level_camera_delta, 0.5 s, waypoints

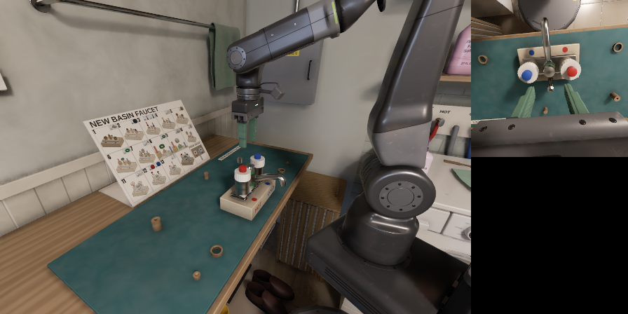R 36 225 603, 0 100 0, -50 0 -86, 50. Base. Camera 441, 0 42 91, 100 0 0

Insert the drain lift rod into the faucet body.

R570474460499500501560
